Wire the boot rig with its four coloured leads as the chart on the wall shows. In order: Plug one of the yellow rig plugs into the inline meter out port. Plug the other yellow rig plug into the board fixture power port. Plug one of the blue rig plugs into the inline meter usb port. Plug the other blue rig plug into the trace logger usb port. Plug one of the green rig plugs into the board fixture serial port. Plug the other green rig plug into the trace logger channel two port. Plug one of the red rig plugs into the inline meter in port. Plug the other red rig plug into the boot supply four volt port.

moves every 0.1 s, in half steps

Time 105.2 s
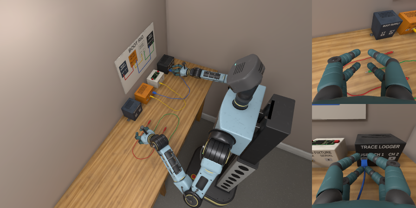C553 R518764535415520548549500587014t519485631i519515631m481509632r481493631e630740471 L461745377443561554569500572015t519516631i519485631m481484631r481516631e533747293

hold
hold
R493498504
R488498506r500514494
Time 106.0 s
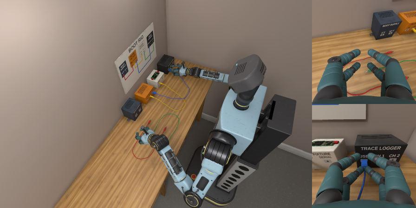C553 R516764536415521548549500587014t519485631i519515631m481509631r481493631e627740473 L461745377443561555569500572015t519516631i519485631m481484631r481516631e533747293

R481498512
R481498512m500492497
R481500512
R481504512
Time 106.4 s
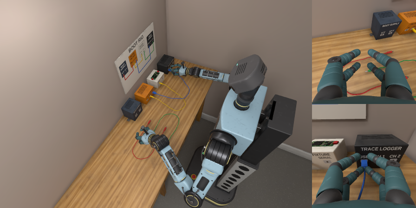C553 R516764536415522548549500587014t519485631i519515631m481509631r481493631e627740473 L462745377443561555569500572015t519516631i519485631m481484631r481516631e533747293

R481502512m500492498
Rr500509497
Rr500508497
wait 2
R490500507
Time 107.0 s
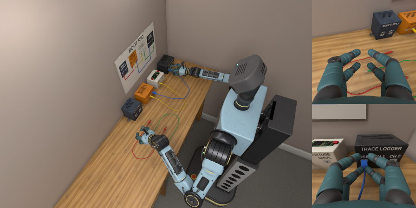C553 R516764536415522548549500587014t519485631i519515631m481509631r481493631e627740473 L462745377443561555569500572015t519516631i519485631m481484631r481516631e533747293

R496500502
R502500499
R505500497
hold
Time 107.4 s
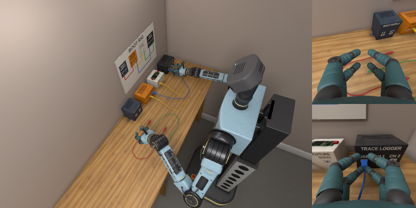C553 R516764536415521548549500587014t519485631i519515631m481509631r481493631e628740472 L461745377443561554569500573015t519516631i519485631m481484631r481516631e533747293

R503500496
hold
hold
Rm500493498
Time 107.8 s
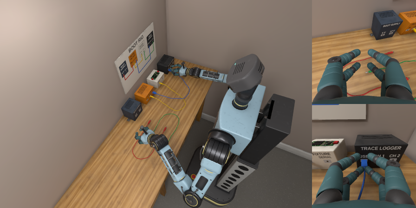C553 R516764536415520548549500587014t519485631i519515631m481509632r481493631e628740472 L461745377443561554569500573015t519516631i519485631m481484631r481516631e533747293

Rt500499500i500501500m500508499r500492499
Rm500509499r500489499
Rm500510499r500487499
Rm500505500r500494500
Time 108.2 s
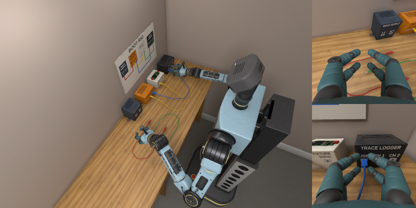C553 R516764536415520548549500587016t519484631i519516631m481517631r481483630e629741471 L461745377443561554569500573015t519516631i519485631m481484631r481516631e533747292

R500498500m500501500r500499500
Rm500499500r500502501
hold
Rm500499500
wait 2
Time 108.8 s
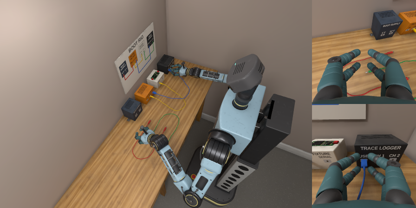C553 R516764536415520548549500587016t519484631i519516631m481516631r481484631e628740472 L461745377443561554569500573015t519516631i519485631m481484631r481516631e533747292

hold
hold
R501498497
hold
hold
R501498497
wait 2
R504492495
R511484492
R521472489498500496500
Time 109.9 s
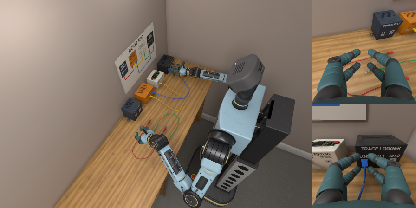C553 R517764536415520548549500587016t519484631i519516631m481516631r481484631e629740471 L461745377443561554569500573015t519516631i519485631m481484631r481516631e533747292

R528462485495500491500
R532456483492500484500e547442534
R531454482488500477500e546422548
R526456482483500473500
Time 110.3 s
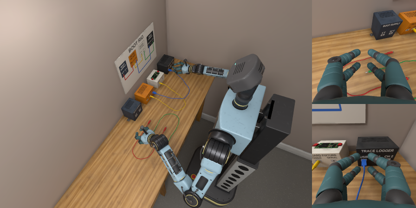C553 R522757533417530547550500587016t519484631i519516631m481516631r481484631e637732476 L461745377443561554569500572015t519516631i519485631m481484631r481516631e533747292

R523460483482500469500
R521464484481498467500
R519468485480498465500
R519470488481500467500
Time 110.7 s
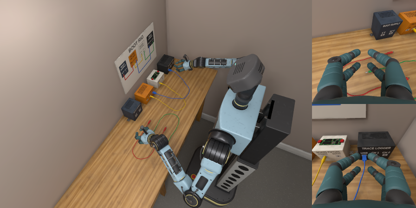C553 R526751530425550542549500587016t519484631i519516631m481516631r481484631e640713486 L461745377443561554569500573015t519516631i519485631m481484631r481516631e533747292

R519472488483500468500
R515478490487500475500
R511482492491500482500
R507490496494500489500
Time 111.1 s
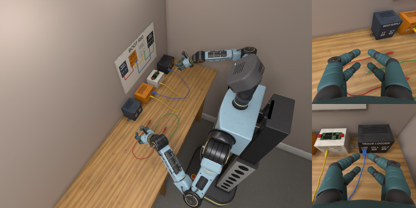C553 R529747529434565538549500587016t519484631i519516631m481516631r481484631e639700490 L461745377443561554569500573015t519516631i519485631m481484631r481516631e533747292

R505494497
hold
hold
hold
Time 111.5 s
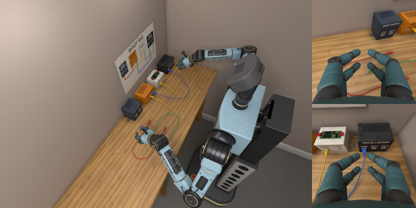C553 R529747529436567537549500587016t519484631i519516631m481516631r481484631e638699491 L461745377443561554569500573015t519516631i519485631m481484631r481516631e533747292

Re501514497
Re502556487
Re500592478
Re491616466
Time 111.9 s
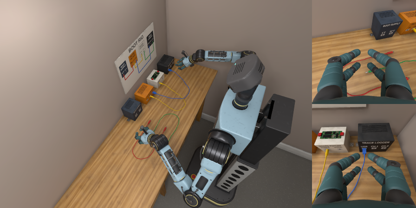C553 R529747529436567537549500587016t519484631i519516631m481516631r481484631e639707489 L461745377443561554569500573015t519516631i519485631m481484631r481516631e533747292

Re480620458
Re469618453
Re457612448
Re445606443
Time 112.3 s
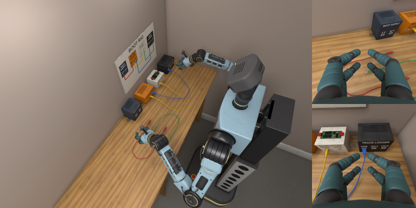C553 R529747529435567536549500587016t519484631i519516631m481516631r481484631e634728481 L461745377443561554569500573015t519516631i519485631m481484631r481516631e533747292

Re434596439
Re426586437
Re424572441
Re444544457
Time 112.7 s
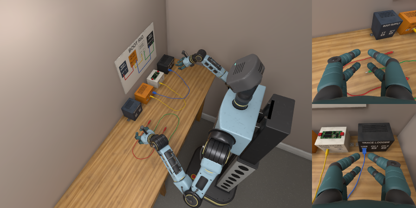C553 R529747529435567536549500587016t519484631i519516631m481516631r481484631e622743470 L461745377443561554569500573015t519516631i519485631m481484631r481516631e533747293

hold
hold
hold
hold
R498498483500496500500
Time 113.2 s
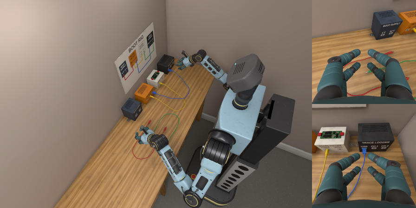C553 R529747529436567537549500587016t519484631i519516631m481516631r481484631e618746467 L461745377443561554569500573015t519516631i519485631m481484631r481516631e533747292

R495498464500492500500
R488500434500484500500
R484500409500476500500
R480500389500470500500
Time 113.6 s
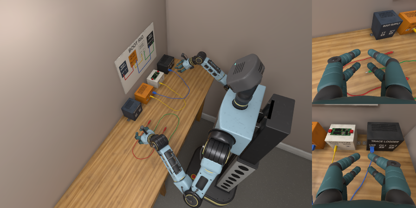C553 R527747519433567531542499591016t519484631i519516631m481516631r481484631e620747465 L461745377443561554569500573015t519516631i519485631m481484631r481516631e533747292

R477500379500468500500
R477502374499468498500
R476502373499466498500
R476502373499466498500
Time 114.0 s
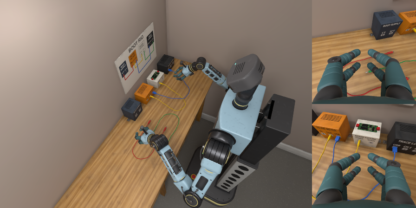C553 R523747497429568518524499597016t519484631i519516631m481516631r481484631e622750460 L461745377443561554569500573015t519516631i519485631m481484631r481516631e533747292

R477500374499466498500
R477500374499466498500
R477502374500466500500e493506495
R476502373500466500500e487506496
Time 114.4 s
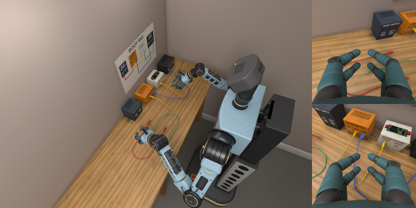C553 R518748474427568504504498600016t519484631i519516631m481516631r481484631e621751458 L461745377443561554569500573015t519516631i519485631m481484631r481516631e533747293

R477502374497466499500
R477500374497466499500
R477500374499466498500
R477502374499466498500
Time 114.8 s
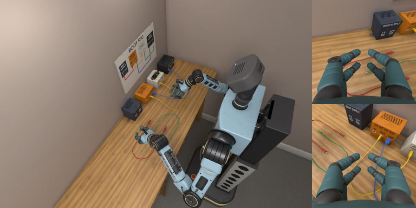C553 R514748451428569489484498599016t519484631i519516631m481516631r481484631e617753457 L461745377443561554569500573015t519516631i519485631m481484631r481516631e533747293

R478502376499466498500
R480502380498466501500
R479502382498468501500
R479502382498468501500
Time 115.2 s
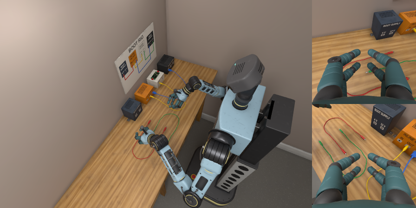C553 R510749430432569475465499593016t519484631i519516631m481516631r481484631e609754453 L461745377443561554569500573015t519516631i519485631m481484631r481516631e533747293

R479502382500468500500
R480504384499466498500
R480504384497466499500
R480506389498466501500
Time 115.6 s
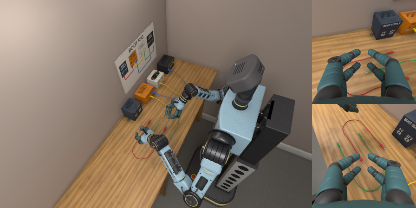C553 R506750409439570462447499585016t519484631i519516631m481516631r481484631e599755449 L461745377443561554569500573015t519516631i519485631m481484631r481516631e533747293

R481506390498468501500
R482508392496468502500
R481510395496466502500
R483516403496464505500
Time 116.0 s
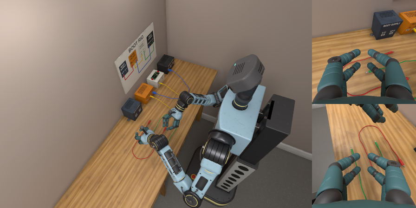C553 R502751389447569450431500573016t519484631i519516631m481516631r481484631e590754442 L461745377443561554569500573015t519516631i519485631m481484631r481516631e533747293

R484522414492464506500
R487530432489464508500
R491536453487466509500
R495534473489472508500
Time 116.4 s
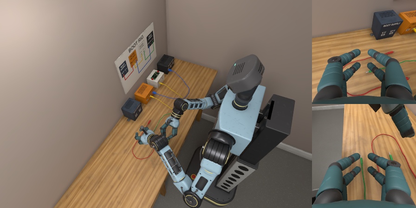C553 R499756375457564436417500556016t519484631i519516631m481516631r481484631e586753439 L461745377443561554569500573015t519516631i519485631m481484631r481516631e533747293

R498526488492480506500
R498514496
R500506500496496502500
R502502499498498501500
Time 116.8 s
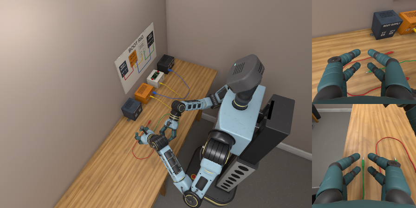C553 R499759373461560430412500548016t519484631i519516631m481516631r481484631e586753439 L461745377443561555569500573015t519516631i519485631m481484631r481516631e533747292

hold
R503500501
hold
R503504501495500503500
R504510498489500506500
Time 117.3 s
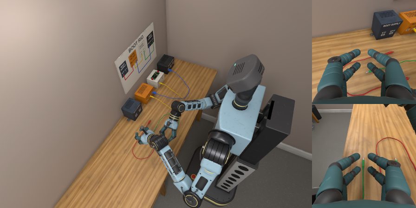C553 R499760373461559429412500548016t519484631i519516631m481516631r481484631e586753439 L461745377443561555569500573015t519516631i519485631m481484631r481516631e533747292

R504520495481500510500
R504526495473502514500
R504530495471502518500
R502534495469502518500
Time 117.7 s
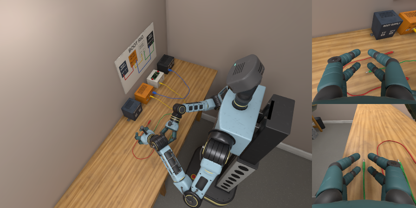C553 R499764372457546422412500548016t519484631i519516631m481516631r481484631e593756438 L461745377443561555569500572015t519516631i519485631m481484631r481516631e533747292

R502536495471502518500
R502536495472502515500
R503534496479502511500
R503530496486502507500
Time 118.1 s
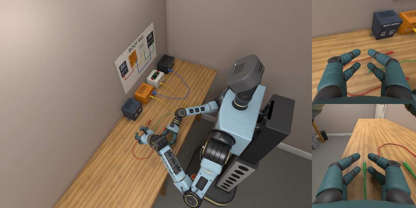C553 R499770371453528416413500549016t519484631i519516631m481516631r481484631e599757435 L461745377443561555569500573015t519516631i519485631m481484631r481516631e533747292

R502522499
R502514499
R502506499
hold
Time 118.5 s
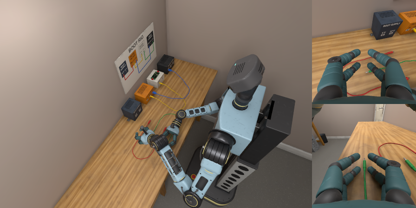C553 R499772371452524416413500549016t519484631i519516631m481516631r481484631e599758434 L461745377443561555569500573015t519516631i519485631m481484631r481516631e533747292

R502504499500500500500
hold
hold
Rt500505500i500495500m500495500r500506500
R502502499
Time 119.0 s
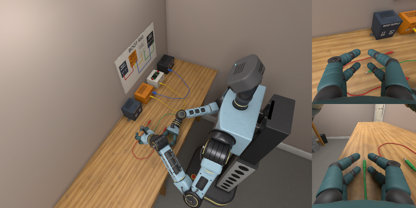C553 R499773371452524416413500550014t519485631i519516631m481516631r481484631e600758434 L461745377443561554569500573015t519516631i519485631m481484631r481516631e533747293

Rt500505500
Rt500505500i500495500m500495500r500507499
Rt500505500i500495500m500494500r500508499
Rt500505500i500495500
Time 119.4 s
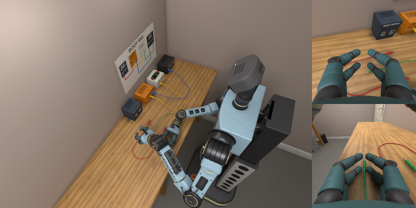C553 R498772371452524416413500550002t519492631i519510631m481512632r481488632e599758434 L461745377443561555569500573015t519516631i519485631m481484631r481516631e533747293

Rt500504500i500495500m500494499r500507499
Rt500503500i500496500m500493499r500506499
Rt500506498i500492497m500490496r500510496
Rt500507496i500490495m500489495r500511495
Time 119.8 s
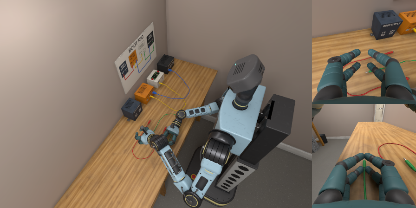C553 R498772371452524416413500550000t519494632i519507632m481509632r481492632e600758434 L461745377443561555569500573015t519516631i519485631m481484631r481516631e533747293

Rt500507497m500489495r500511495
Ri500491496
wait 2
Rt500491500i500505499
hold
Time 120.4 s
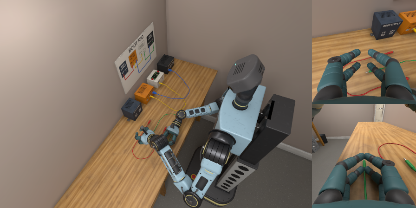C553 R498772370452524416413500550000t519494631i519507631m481508631r481493632e600758434 L461745377443561555569500573015t519516631i519485631m481484631r481516631e533747293

Rt500491500i500505500
Rt500495500i500506501
hold
hold
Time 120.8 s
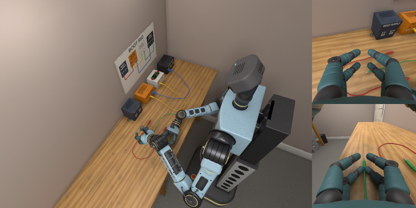C553 R498772370452524416413500550012t519485631i519513631m481508631r481493632e600758434 L461745377443561555569500573015t519516631i519485631m481484631r481516631e533747293

Ri500502500
hold
hold
R503492501
R504480503
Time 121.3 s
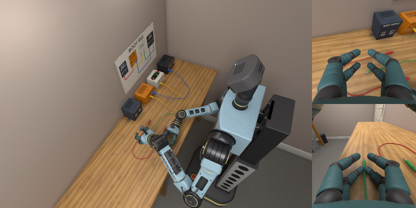C553 R498772371452524416413500550014t519485631i519515631m481508631r481493631e600758434 L461746377443561555569500573015t519516631i519485631m481484631r481516631e533747293

R505462513502504499500
R505450527502508499500
R508448550504516498500
R510452571503524496500
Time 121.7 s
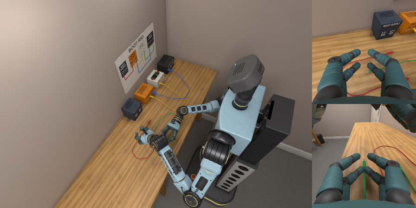C553 R499764377447526419417500555014t519485631i519515631m481508631r481493631e602758437 L461745377443561555569500572015t519516631i519485631m481484631r481516631e533747293

R512462591504530495500
R512472604503534494500
R512478613503538494500
R513482620505540493500
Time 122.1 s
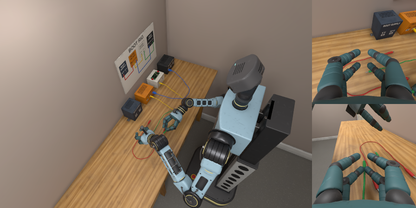C553 R501759396432530433430502572014t519485631i519515631m481508631r481493631e611757442 L461745377443561555569500572015t519516631i519485631m481484631r481516631e533747292

R514484621506540495500
R514486626506542495500
R515488628504542495500
R517492627504542495500
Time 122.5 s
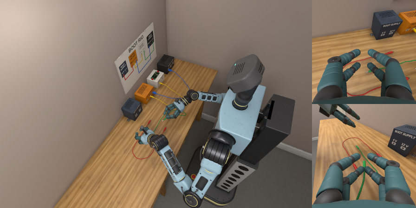C553 R503757418419535453450501587014t519485631i519515631m481508631r481493631e620756445 L461745377443561555569500572015t519516631i519485631m481484631r481516631e533747292

R517494627504542495500
R518496626504540495500
R519498628503540496500
R521498627504538498500
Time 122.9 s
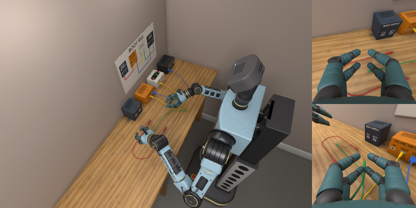C553 R506756441411538474473501596014t519485631i519515631m481508631r481493631e627755446 L461745377443561555569500572015t519516631i519485631m481484631r481516631e533747293

R523502626502538499500
R525502625503538501500
R525506625501536502500
R526508624501536502500
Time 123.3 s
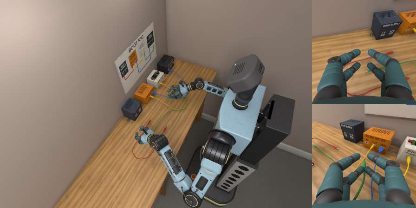C553 R509756464408538494494500600014t519485631i519515631m481508631r481493631e631753446 L461745377443561555569500572015t519516631i519485631m481484631r481516631e533747293

R526508624502536504500
R526510619502536504500
R524512616500534504500
R520512611501534506500
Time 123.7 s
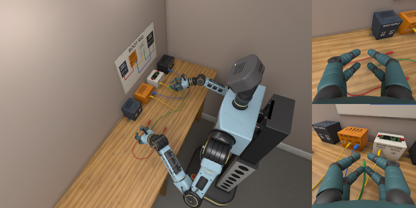C553 R514758486407535513514500599014t519485631i519515631m481508631r481493631e632753446 L461745377443561555569500572015t519516631i519485631m481484631r481516631e533747293

R514516605502536508500
R506518598502538508500
R493522582504538512500
R484526565505536513500
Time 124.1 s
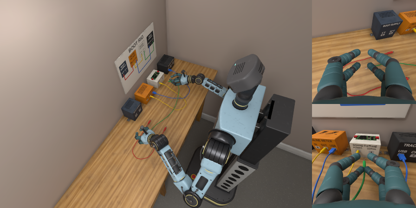C553 R514761503411529534536500593014t519485631i519515631m481508631r481493631e627756443 L461745377443561554569500573015t519516631i519485631m481484631r481516631e533747293

R478524541506530511500
R480520522505522509500
R489512508503514505500
R496506502
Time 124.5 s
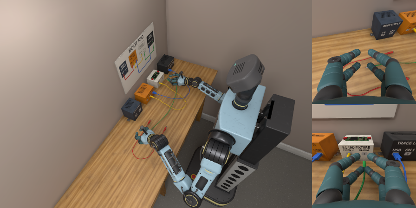C553 R511764507414524545547500588014t519485631i519515631m481508631r481493631e618758436 L461745377443561554569500573015t519516631i519485631m481484631r481516631e533747293

hold
hold
hold
hold
R494502501503502505500
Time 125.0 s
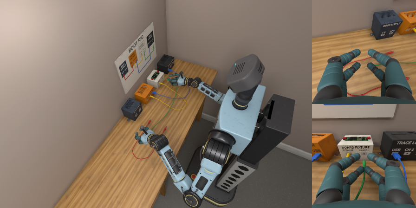C553 R511764507415524546548500588014t519485631i519515631m481508631r481493631e617758435 L461745377443561554569500573015t519516631i519485631m481484631r481516631e533747292

R488504504506504512500
R483506507508504516500
R484506508508504516500
R488504506506502511500
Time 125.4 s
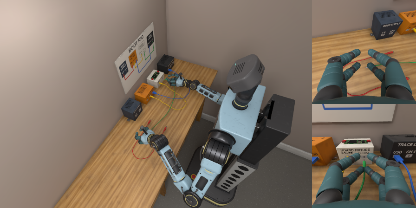C553 R507765509414514549550500587014t519485631i519515631m481508631r481493631e617758436 L461745377443561554569500573015t519516631i519485631m481484631r481516631e533747293

R491502505503502505500
R493500504
R493498504
R491498505
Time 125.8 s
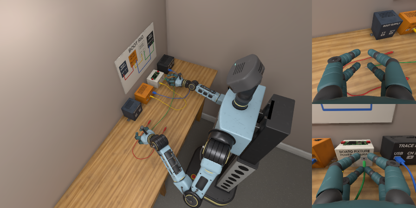C553 R506765510414512550550500587014t519485631i519515631m481508631r481493631e615758437 L461745377443561554569500573015t519516631i519485631m481484631r481516631e533747292

R491500505
R493500504
hold
hold
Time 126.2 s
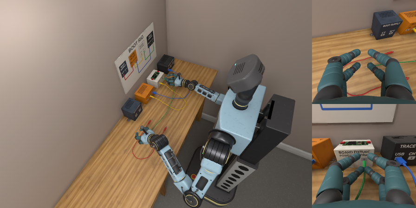C553 R505765510414513550550500587014t519485631i519515631m481508631r481494631e614758438 L461745377443561555569500573015t519516631i519485631m481484631r481516631e533747292

hold
R493500504
R486500507
R481500510
